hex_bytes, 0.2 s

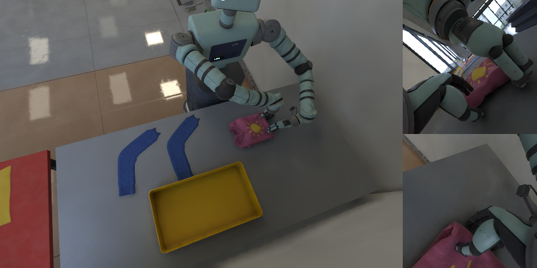R 417 976 526, -37 92 -12, 88 39 26, 42, tips 13 12 104, 18 67 105, 3 67 105. L 447 974 440, -40 91 -13, 85 42 32, 42, tips 13 -13 105, 18 -67 105, 3 -67 105. Base. Camera 998, 4 92 39, 100 -4 0

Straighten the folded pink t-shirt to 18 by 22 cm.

7FE7E081680080080086D7FE8188008017DA8008007D88007FD7DB80E8257F88068F97F57A47F08008368007FF814801800800800
